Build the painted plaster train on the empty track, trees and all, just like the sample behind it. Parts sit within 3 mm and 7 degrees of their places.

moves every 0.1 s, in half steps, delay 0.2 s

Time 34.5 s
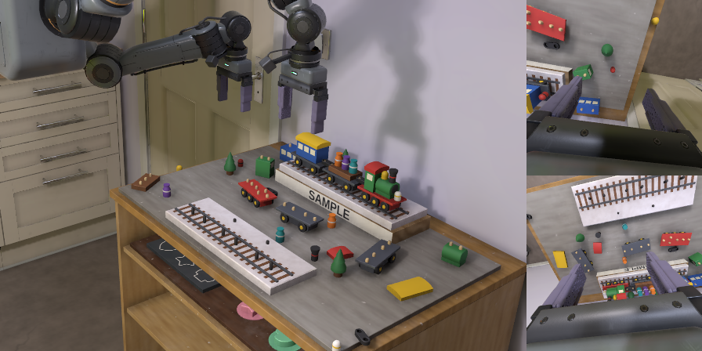C525 R524635605500600500437500578094e473524565 L485664712500600500438500578094e400637706

hold
R500494500 L500494500
R500480500e500482500 L500480500e500482500
R500464500e500464500 L500464500e500464500
R502454499e500456500 L502454499e500456500
R500454500e498456501 L500454500e501458502
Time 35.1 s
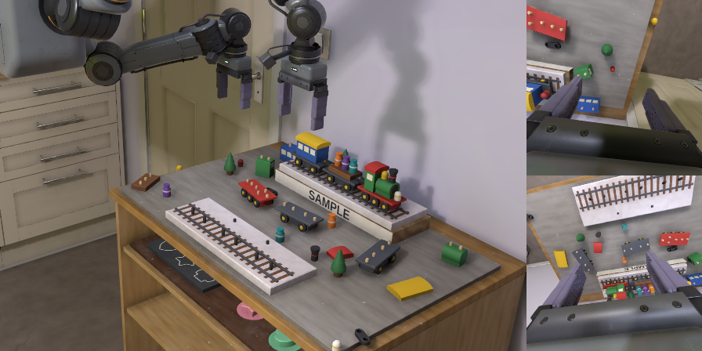C525 R524631605500600500437500578094e472523565 L485660712500600500437500578094e400635706

R500458500e500458500 L500458500e500460500
R500470500e504464501 L500470500e498462499
hold
hold
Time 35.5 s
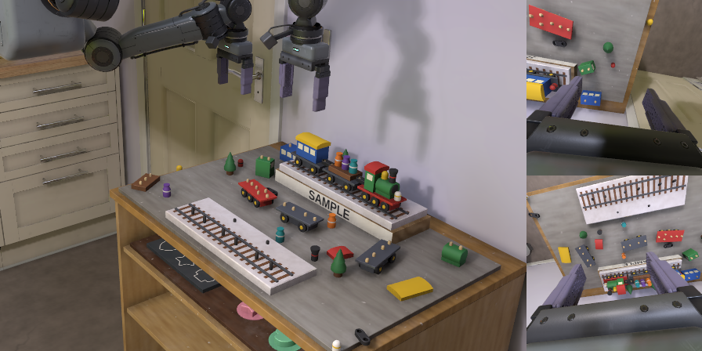C525 R524622605500600500437500578094e472513565 L485651712500600500437500578094e401626706

hold
hold
hold
E502500
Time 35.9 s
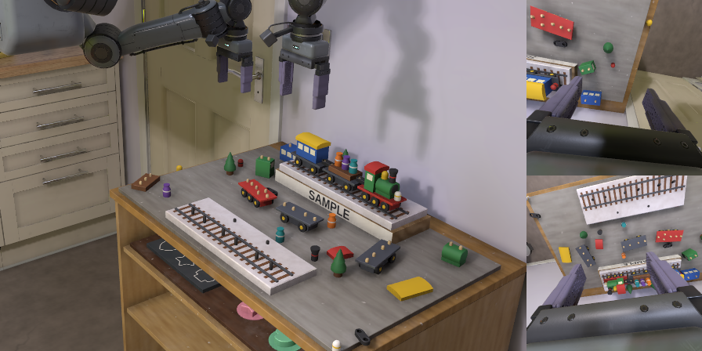C525 R524621605500600500437500578094e473511565 L485650712500600500437500578094e400623706

E517500
E545500
E578499
E608499
E628499
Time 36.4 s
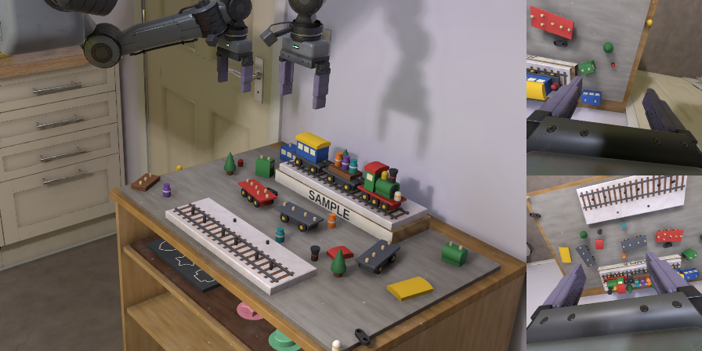C525 R524621605500600500437500578094e473510565 L485650712500600500437500578094e400623706

E634499
E627499
E605499
E572499
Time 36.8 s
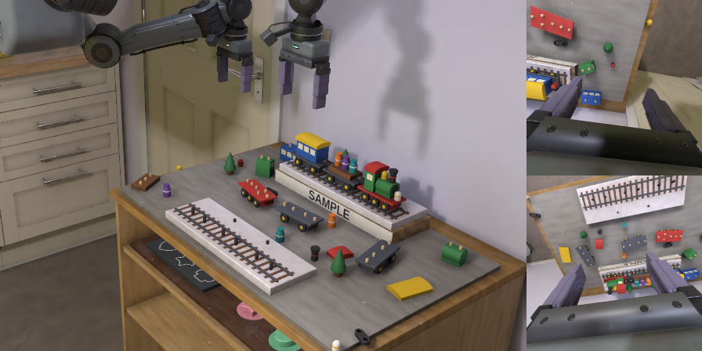C525 R524621605500600500437500578094e473510565 L485650712500600500437500578094e400623706

hold
hold
hold
hold
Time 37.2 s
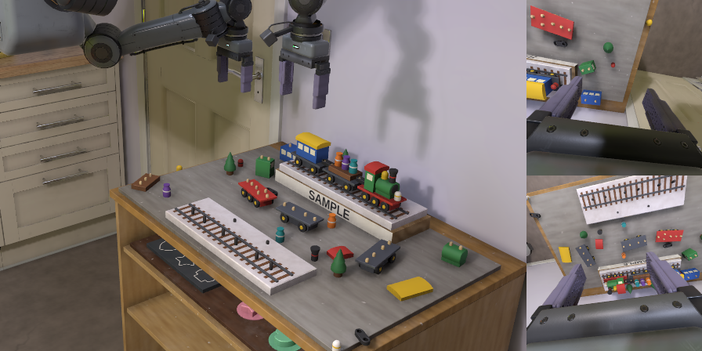C525 R524621605500600500437500578094e473510565 L485650712500600500438500578094e400623706

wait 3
L502498501
L506494508505504497500
L517484517515508491500
L527472527525514485500
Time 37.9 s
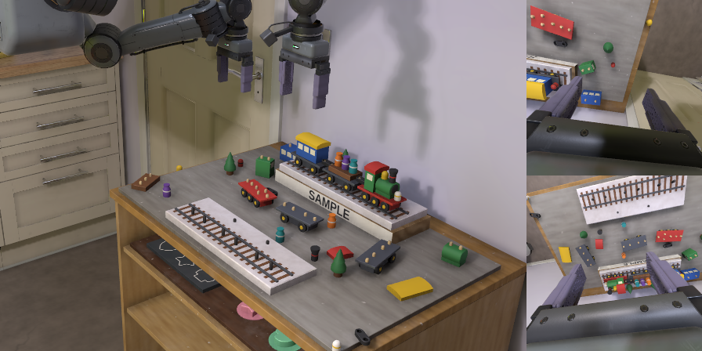C525 R524621605500600500437500578094e473510565 L485650712500600500437500578094e400623706

L539460534533522478500
L549448535542530475500
L557436528550536471500
L560428515554544469500
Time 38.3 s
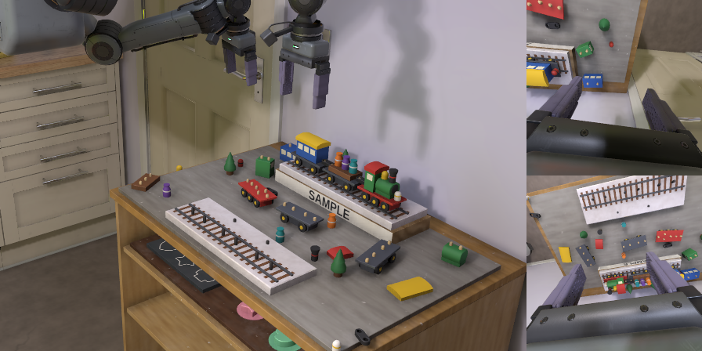C525 R524621605500600500437500578094e473510565 L491644718512598517446492584094e400622711

L559428497557554469500
L556434476558560470500
L545444464557564472500e481464583
L528458463548566472500e475450601
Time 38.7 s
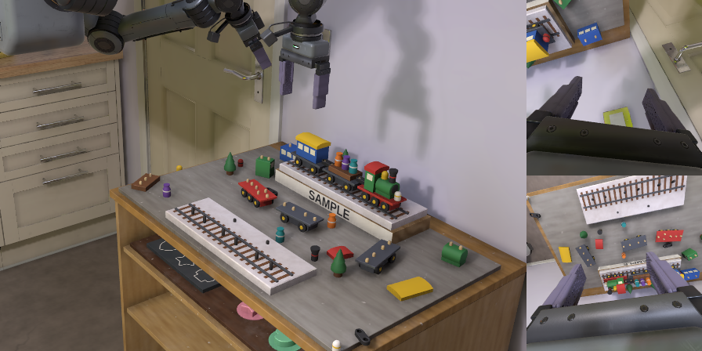C525 R524621605500600500437500578094e473510565 L504629721544578544472465589094e400618723

L502484466535564479500e465442606
L474520466523564493500e457438599
L441558475515562510500e449430598
L404592497510554526500e442426587
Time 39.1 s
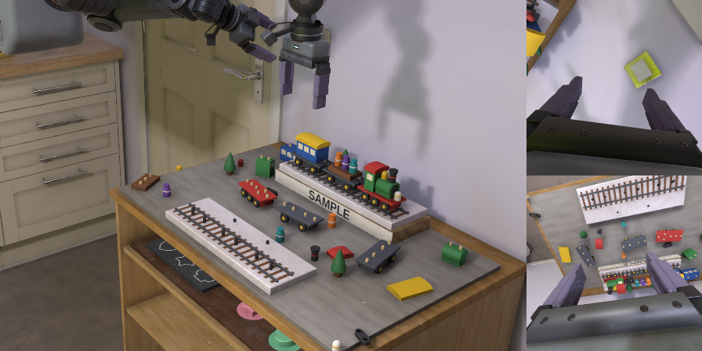C525 R524621605500600500437500578094e473510565 L510620713579549538503436577094e395607744

L370614520504542542500e435428579
L339620542500532554500e430426570
L317614560496520561500e428430560
L304598569495506563500e428434550
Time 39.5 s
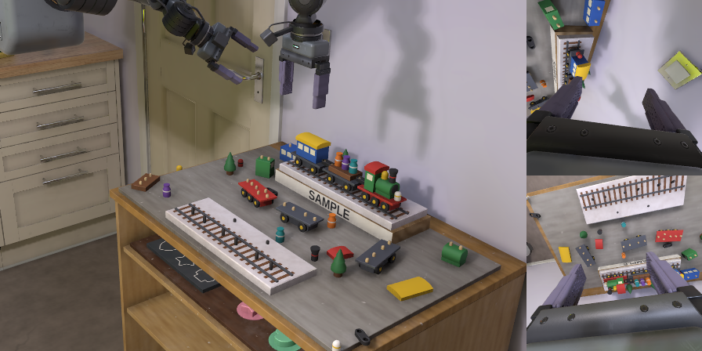C525 R524621605500600500437500578094e473510565 L490638711579561509543434561094e383591764

L298578570493496562500e431440537
L303556567492490561500e436444528
L318536555493486556500e442458520
L340520544495484547500e449468512
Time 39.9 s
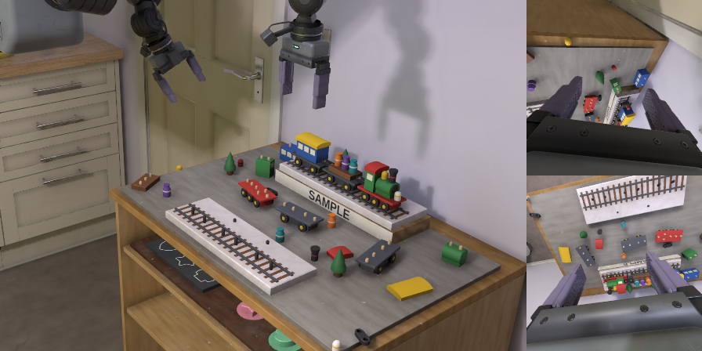C525 R524621605500600500437500578094e473510565 L448660726544590501572463559094e366577775

L367510533497484539500e460472508
L400504521499488530500e471480507
L436500512499492520500e485488503
L469498506498494512500
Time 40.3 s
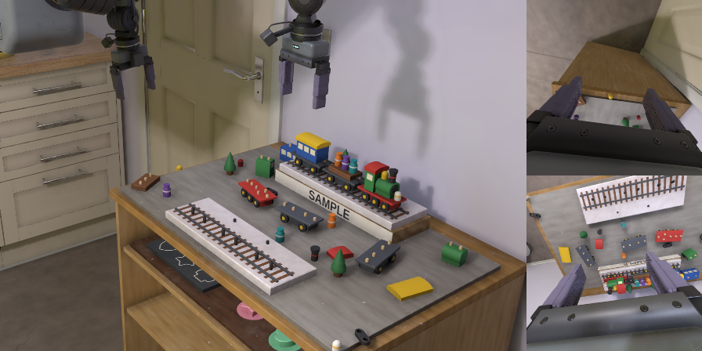C525 R524621605500600500437500578094e473510565 L412666736510600500573492568094e353569779

L490498502499498504500
L500500500
hold
hold
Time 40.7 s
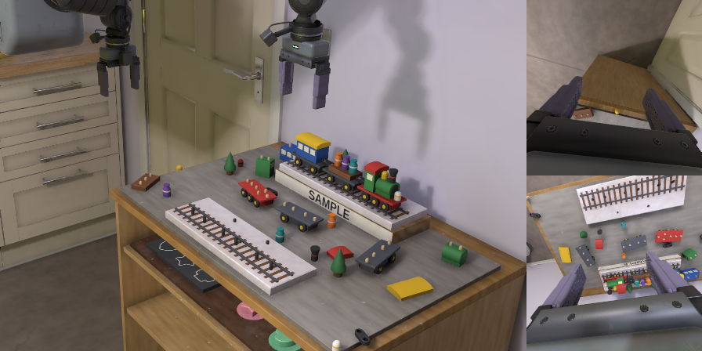C525 R524621605500600500437500578094e473511565 L403666738500600500571500571094e350567780

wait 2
R500500497
R499500494
R498502490
R495506483503498500500
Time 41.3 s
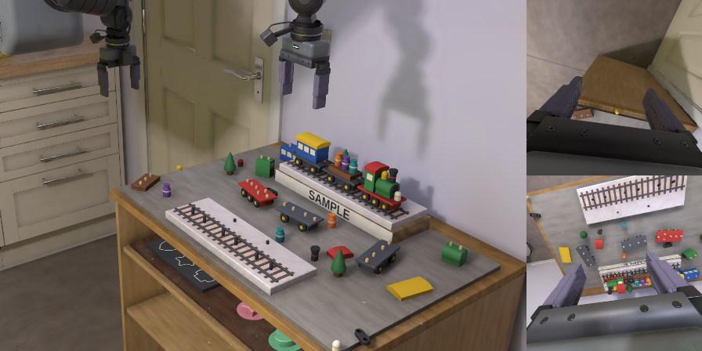C525 R524621605500600500437500578094e473511565 L403666738500600500571500571094e351567780

R492508478e494512469
R490510474504498501500e494516464
R488516470504496501500e489518463
R484520469504496501500e487524459
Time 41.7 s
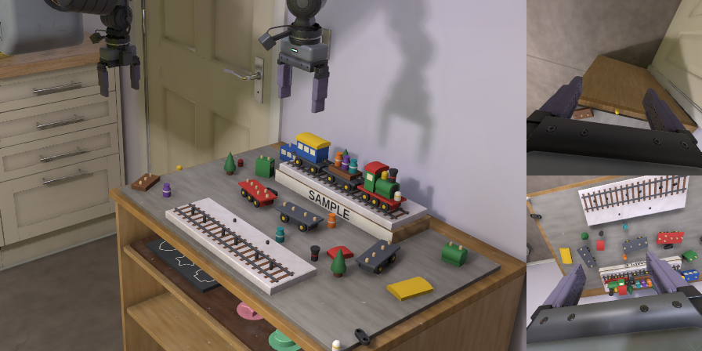C525 R523622601500600501437499577094e471512561 L403666738500600500571500571094e351567780

R477524471506494502500e487528453
R475530474507492504500e486534450
R468536479507490504500e488540451
R462542487509486505500e488548451
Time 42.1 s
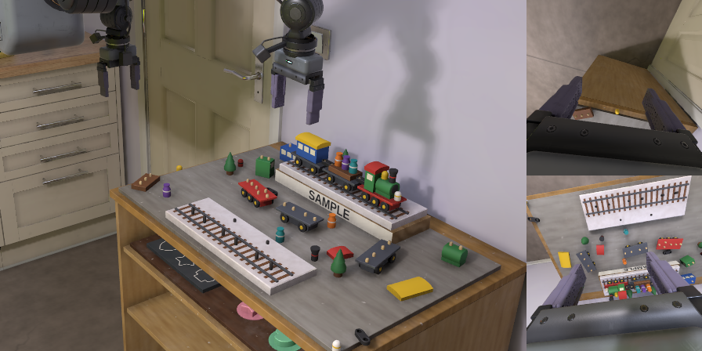C525 R520626595499600505434495575094e469517551 L403666738500600500571500570094e351567780

R457546496512484505500e490554453
R451550506512480505500e491562454
R448552519512476505500e498566462
R443554531513472506500e501572467
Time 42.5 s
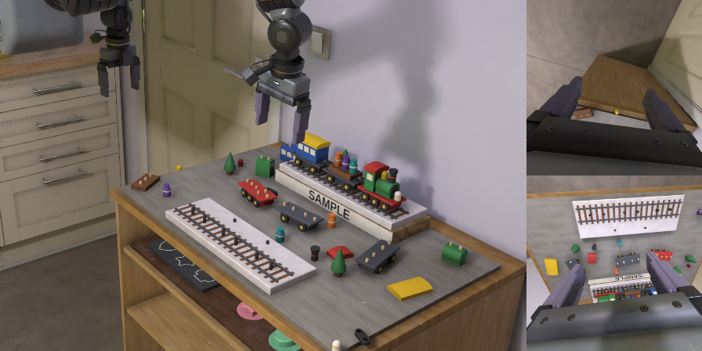C525 R511636592495599513427487567094e466527541 L403666738500600500571500570094e351567780

R439552543516468505500e505576475
R436548553515464504500e511576486
R435544563516458503500e518578497
R433538572516454503500e524576502
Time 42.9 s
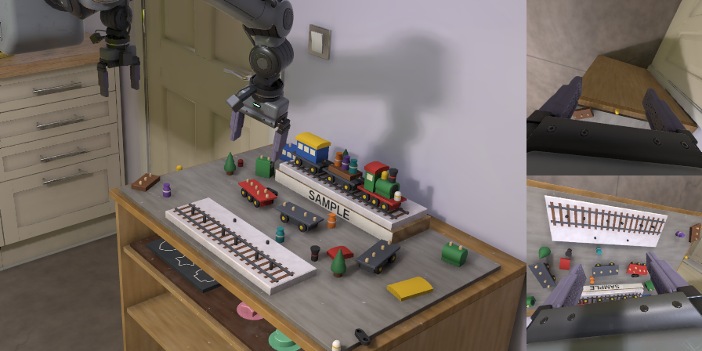C525 R499647598487597522415478548094e466543533 L403666738500600500571500571094e351567780

R431530575516450500500e530572517
R432524576515448497500e534564525
R434518575515444494500
R435512571514442493500e538552539 Le502500501
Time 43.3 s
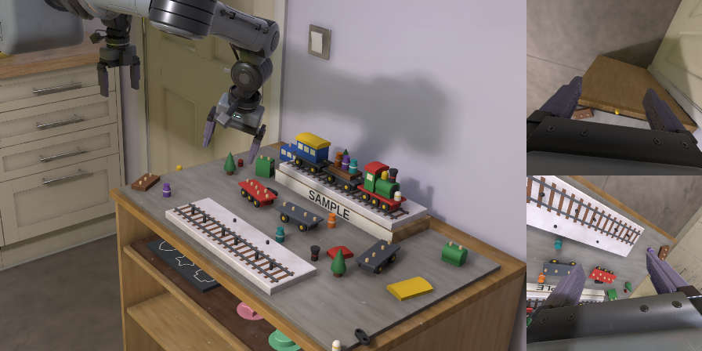C525 R484656614477594527404473513094e471560534 L403666738500600500571500570094e351567780

R438506566513440490500e543538545
R445502558513440487500e544528554
R445498551511436486500e546520561 L500500500
R451496540510438485500e540514559
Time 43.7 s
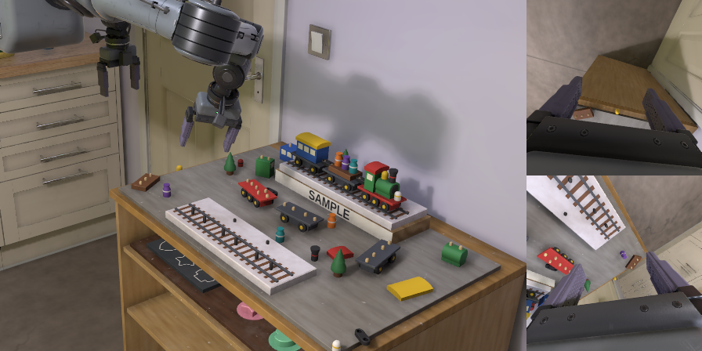C525 R470659630471592526407480469094e480571543 L403666738500600500571500570094e351567780

R463496529507440482500e539504560
R471496520505442481500e536494560
R480494515505444481500e532484559
R484494507502446481500e529480560
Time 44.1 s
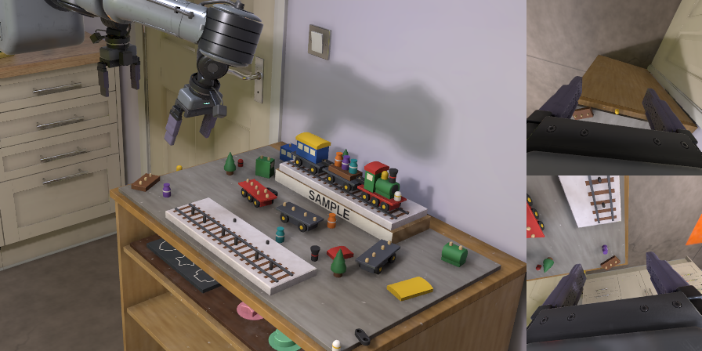C525 R459658639472594518432494427094e489575556 L403666738500600500571500570094e351568780

R493494502500450482500e524480559
R498494499498454480500e522474552
R504494495498458480500e518472548
R508494494498462483500e512472539
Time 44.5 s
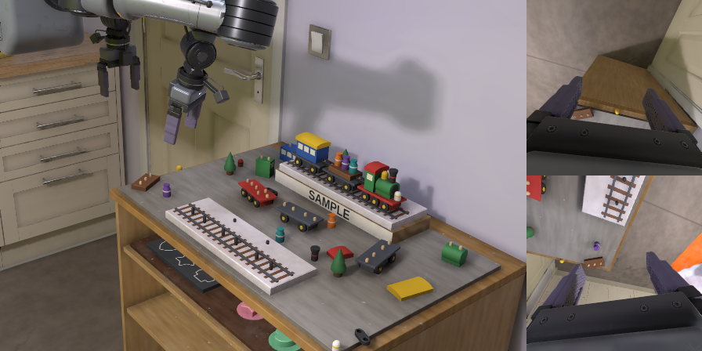C525 R456657641480598510467503406094e496571569 L403666738500600500571500571094e351568780

R509494492496466486500e511472537
R512494492496472486500e507474532
R511494493497476487500e505476525
R509496492496482492500e502482523
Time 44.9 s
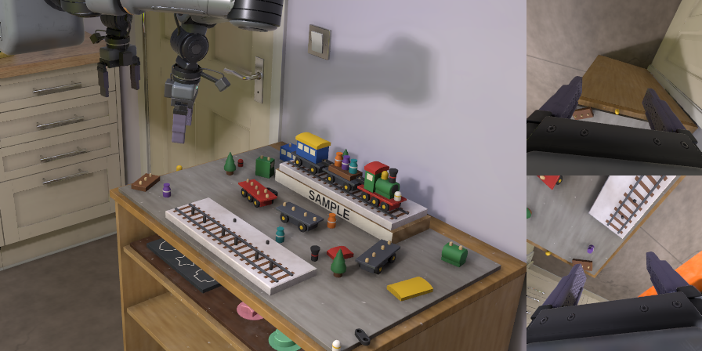C525 R457656640492600503497503400094e499564578 L403666738500600500571500570094e351568780

R508496496498486493500e502486517
R507498498498492496500e501488511
R504498498498496499500
hold
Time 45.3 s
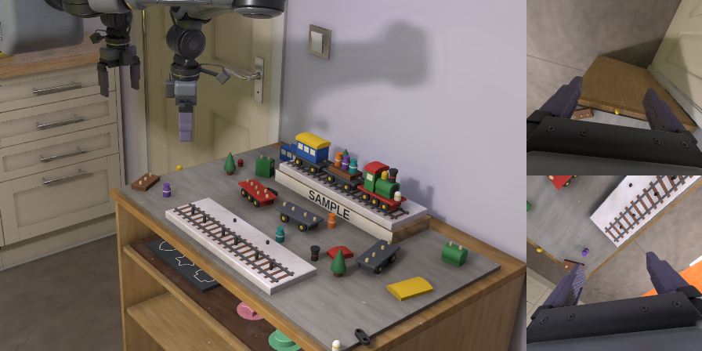C525 R459655638499600501513501401094e500560583 L403666738500600500571500570094e351568780

hold
hold
B501497500
B503489500
R501500498 B506480500
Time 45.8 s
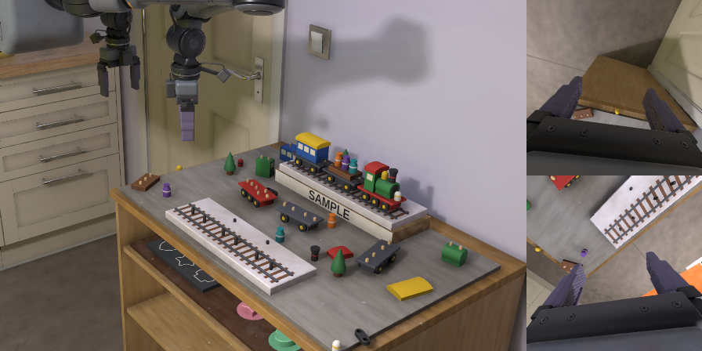C525 R460655638500600500515500401094e500559583 L403666738500600500571500571094e351568780

B510471500
B512464500
B514456500
B516450500
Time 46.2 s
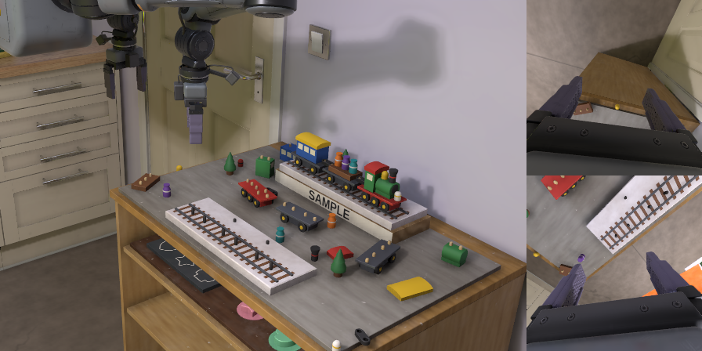C525 R467655634500600500515500401094e507559579 L410666733500600500571500570094e358568775

B518445499
B519441499
B520438500
B521437500
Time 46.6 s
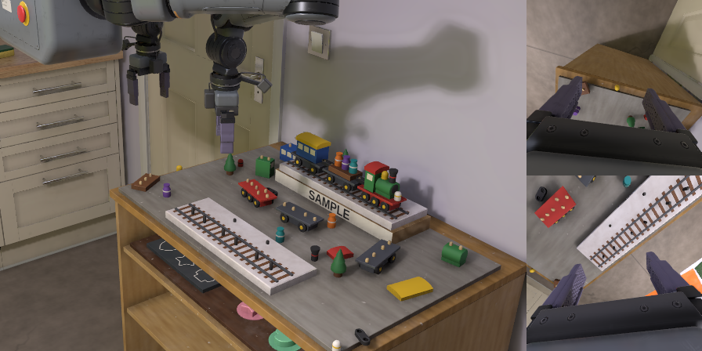C525 R486655621500600500514500401094e526559566 L429666721500600500571500570094e377567763

B521436500
B520437500
B520439500
B519443499
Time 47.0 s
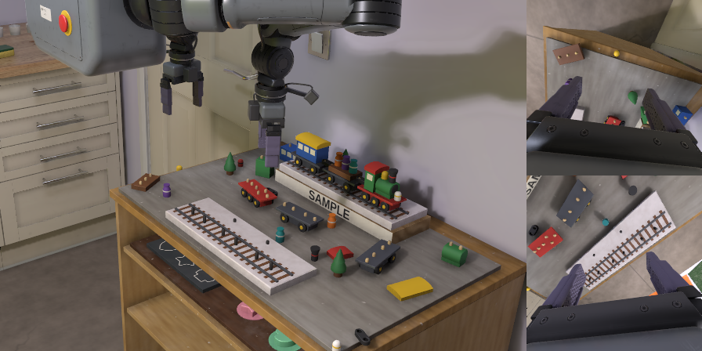C525 R511655605500600500514500401094e551559550 L454666704500600500571500570094e402567746

R499500502 B517447499
B516452500
B514458500
B511465500
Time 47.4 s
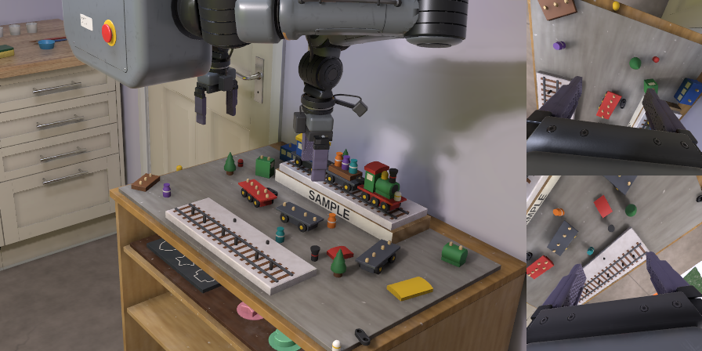C525 R534655589500600500514500401094e574559534 L477666689500600500571500570094e425567731

B508473500
B506482500
B503491500
hold
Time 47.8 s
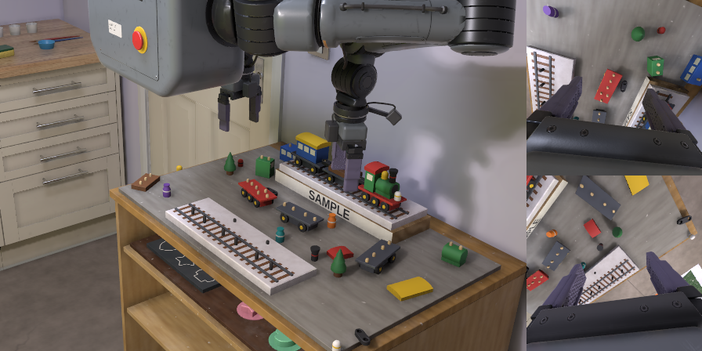C525 R548655580500600500514500401094e588559525 L491666679500600500571500570094e439567722

hold
hold
hold
hold
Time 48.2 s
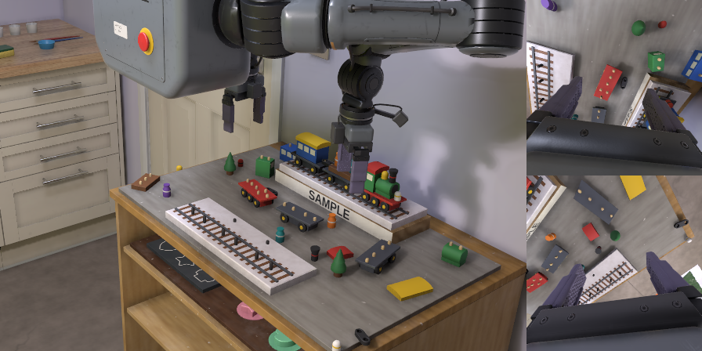C525 R549655579499600500514500401094e590559524 L493666678500600500571500570094e441567721

R507508503500492500470 L506506492500500500470
R516520508500482500500 L516514480
R531540515500468500500 L530526463
R547562525500454500500 L543540447
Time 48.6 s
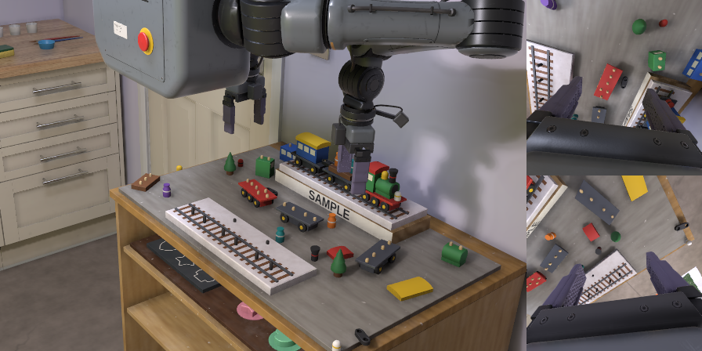C525 R551656579499600500519500402094e590559524 L494667677500600500571500570094e442568720

R559592532501442498500 L557550433
R563616533501436498500e503548534 L565556424e605542456
R558630530501440498500e502554542 L566558419
R549626525503450500500e499552543 L566558419
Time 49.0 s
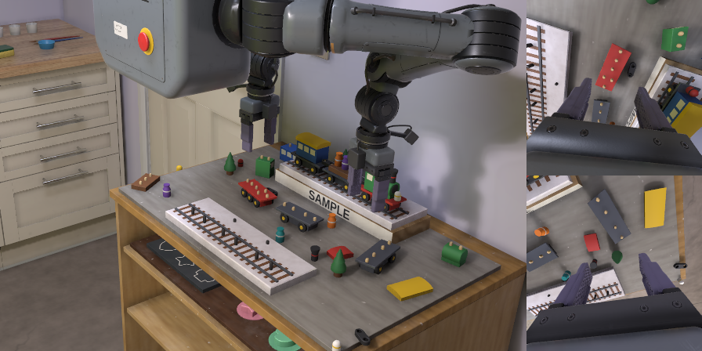C525 R561673585500600499554499416066e590566527 L505676664500600500571500570064e458575716

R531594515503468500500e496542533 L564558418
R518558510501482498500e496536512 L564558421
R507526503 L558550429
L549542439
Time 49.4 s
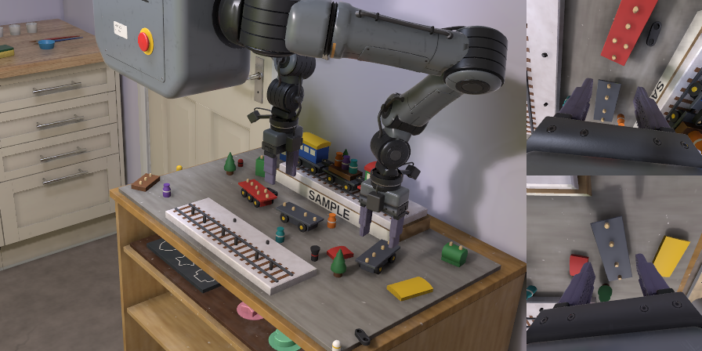C525 R570695589500600499577500436064e590577536 L517688648500600500571500570064e480585702

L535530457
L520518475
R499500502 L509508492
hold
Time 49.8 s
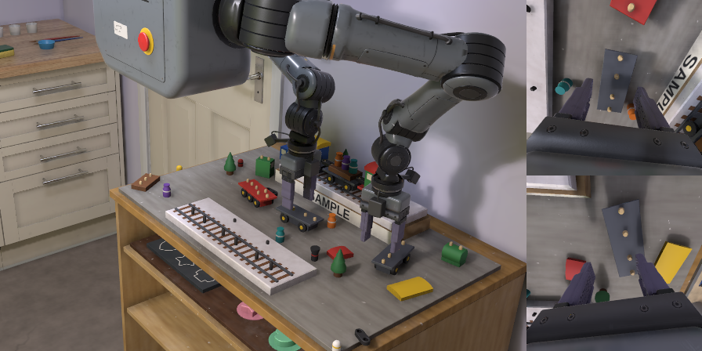C525 R571698590500600500579500438064e590580537 L528698634500600500571500570064e491594688

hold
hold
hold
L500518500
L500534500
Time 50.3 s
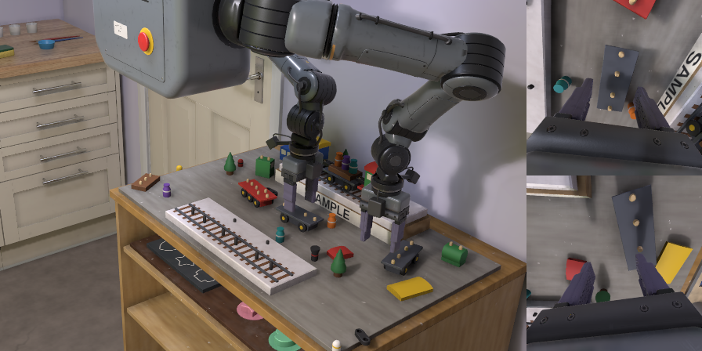C525 R571698590500600500579500438064e590580537 L529698634500600500571500570064e491594686

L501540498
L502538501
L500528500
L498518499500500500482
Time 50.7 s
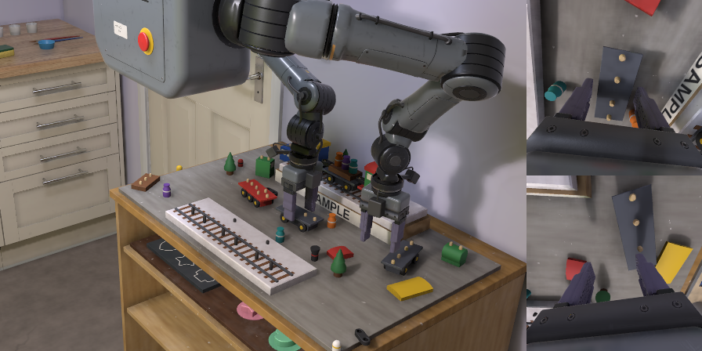C525 R571698590500600500579500438064e590580537 L530705634500600500571500570064e491598684

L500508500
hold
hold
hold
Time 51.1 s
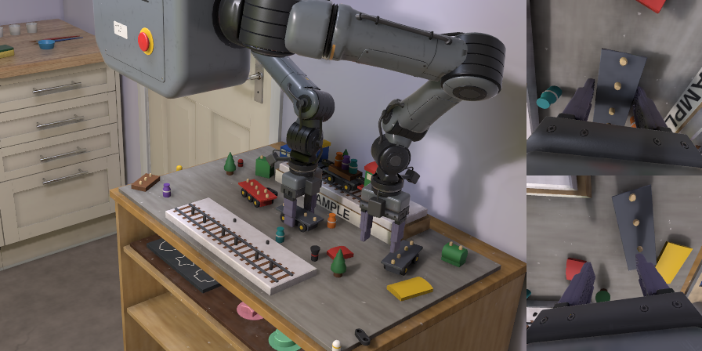C525 R571698590500600500579500438064e590580537 L529709634500600500571500570052e491600683

hold
R498498499500500500484 L500498500500500500495
R489492494 L500486500
R474482487500498500500 L498474499
R453470475 L490462500e501476514
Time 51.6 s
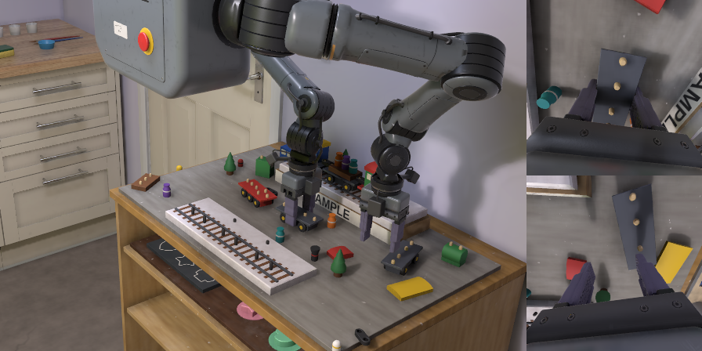C525 R571698589500600500579500438064e590580536 L529708634500600500571500570050e491600683

R434464464500498500500 L476452498e497472523
R425476459 L451454496500502500500e486478530
R423490461500498500500e495518481 L428462493500504500500e477486535
R442500471e492528478 L407478491500506500500e469496534
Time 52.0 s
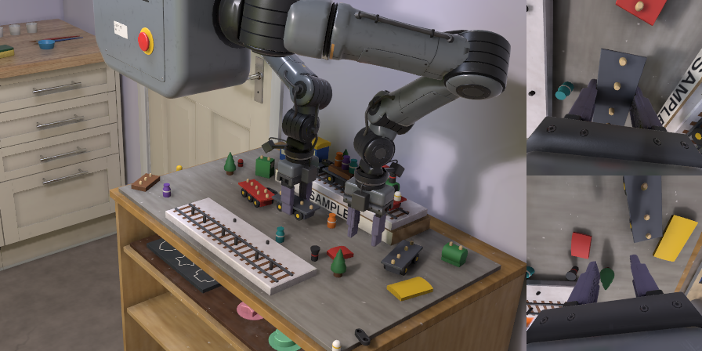C525 R559691583500600500580500439048e590578532 L525699633500600500571500570050e490596687

R465504482500498500500e493522487 L392492490500506500500e465508531
R485504493 L387498490500506500500e464512525
R497502497 L387498490500506503500
L388498489500506503500
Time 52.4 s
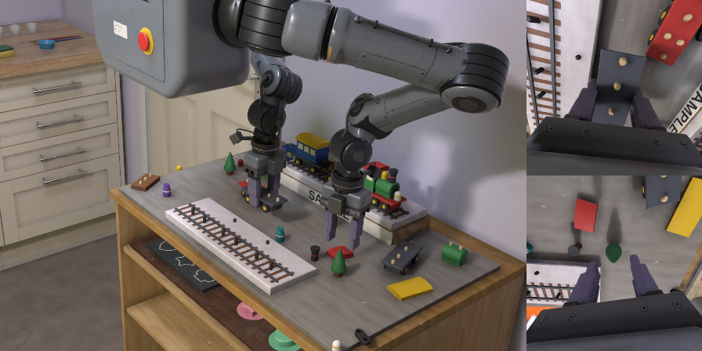C525 R548691578500600500580500441048e589582528 L504695631501600500574499567050e484595694

L391500489500504500500
L401500492500504500500
L417500492500504500500e478518505
L444508493500504500500e486516501
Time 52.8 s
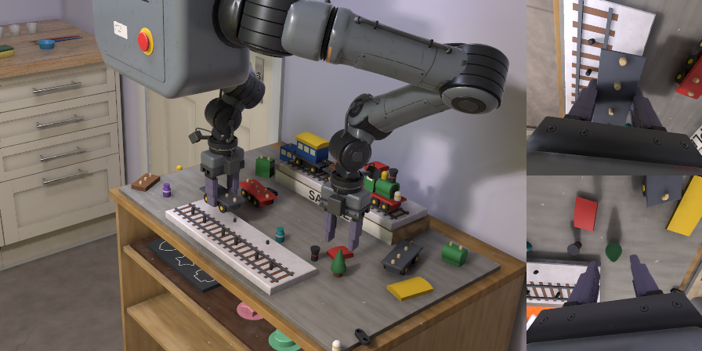C525 R548691578500600500580500441048e588583528 L479695629500600500577500564050e476599699

L467514496
L486508499
L494502501
hold
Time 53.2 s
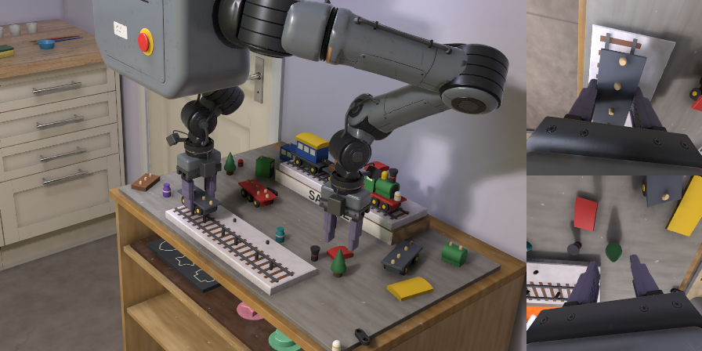C525 R548691578500600500580500441048e588583528 L468697628500600500578500562050e471603699

hold
R499518502 L503510500
R499538502 L504518498
R497552500 L501516498
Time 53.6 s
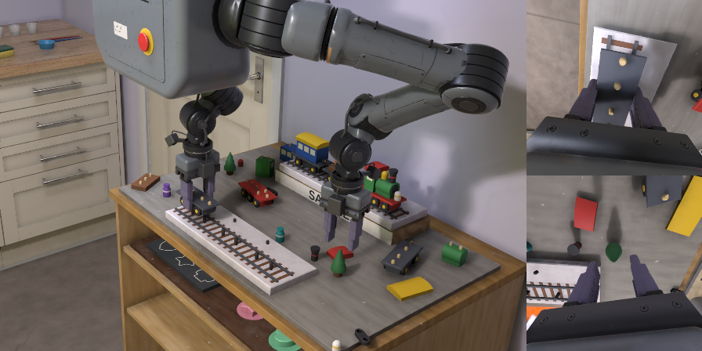C525 R548692578500600500580500441048e589583528 L468697628500600500578500562050e471603700

R500560500 L501512498500498500500
R500554500 L500510500
R500542500 L500510500e482512503
R500528500 L502510501e473516504
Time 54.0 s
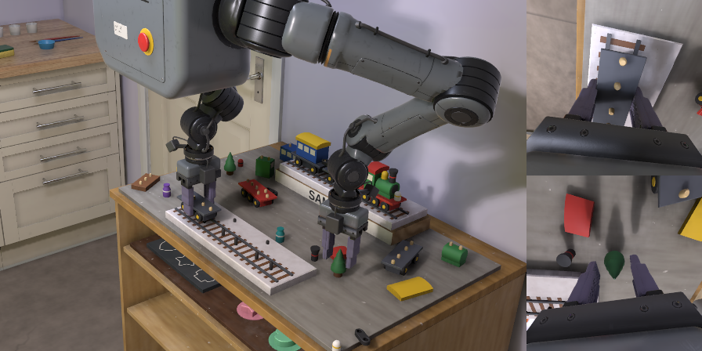C525 R548704578500600500580500441048e587589530 L468701628500600500578500563050e470605699

R498518499 L500508500e477514502
L500504500
R500502500 L500502500
hold
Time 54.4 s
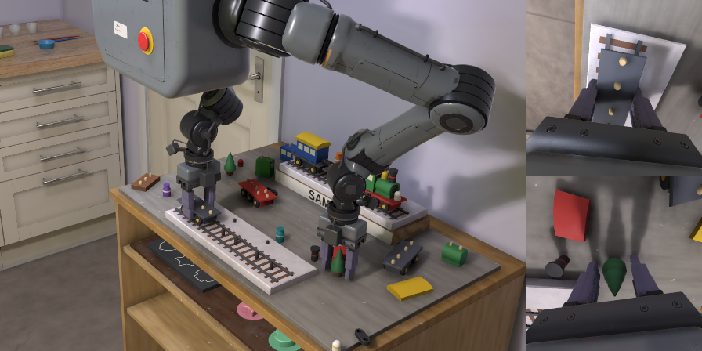C525 R548710578500600500580500441048e586593532 L468703628500600500578500563050e466608699

hold
R500500500500500500479 L500502500500500500510
L500502500500500500508
hold
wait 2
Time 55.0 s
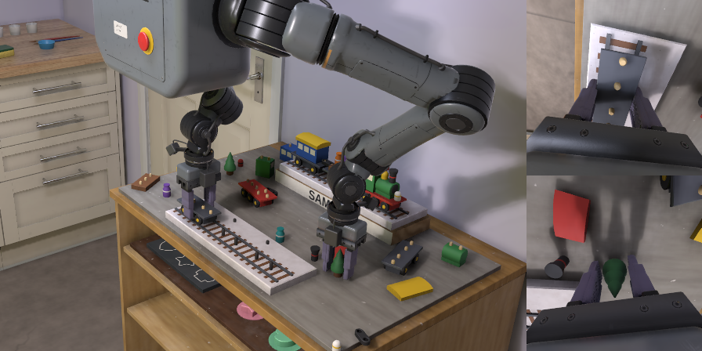C525 R548710578500600500580500441035e586593532 L468703628500600500578500563050e465608700

hold
R500496500500500500493 L500498500
R499486502500500500504 L500488500
R495474503 L500474500
